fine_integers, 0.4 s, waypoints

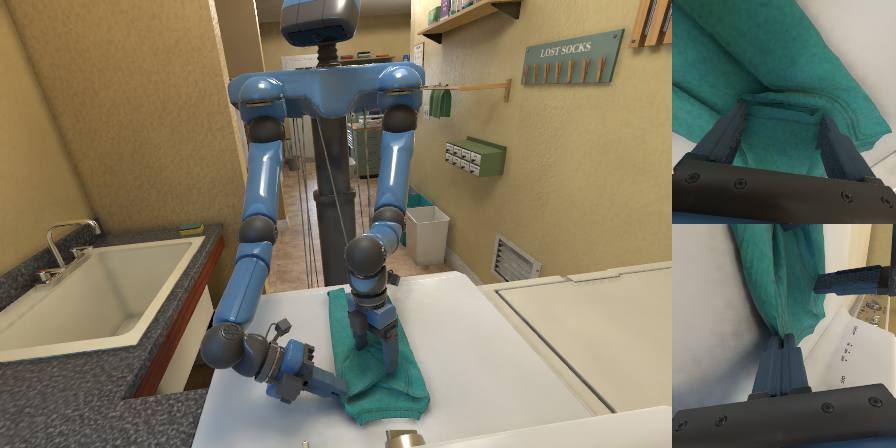R 711 -91 967, 10 84 -53, -5 54 84, 3. L 638 -3 965, 11 5 -99, 84 53 12, 78. Base. Camera 1113 -103 1478, -91 7 -40, 11 99 -7
71110,-9051,96742,159,26567,14527,340,63818,-267,96506,14829,26831,1455,7750,0,0,0

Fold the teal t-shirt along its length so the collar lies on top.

71112,-9056,96746,180,26562,14551,100,64262,220,99439,13042,27803,932,6652,-14,1,0
